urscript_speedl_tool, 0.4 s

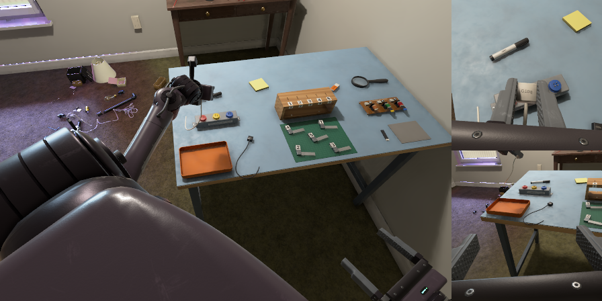R 304 548 135, -52 23 82, 85 2 53, 110. L -82 586 695, 16 65 74, 98 0 -22, 21. Camera 818, 0 81 59, 100 0 0

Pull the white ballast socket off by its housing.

speedl(in_tool([0.000, 0.000, 0.000, 0.00, 0.00, 0.00]), a=5) # right
rq_move(0) # right
speedl(in_tool([-0.071, 0.074, -0.086, -0.52, 0.01, 0.45]), a=5) # left
rq_move(255) # left
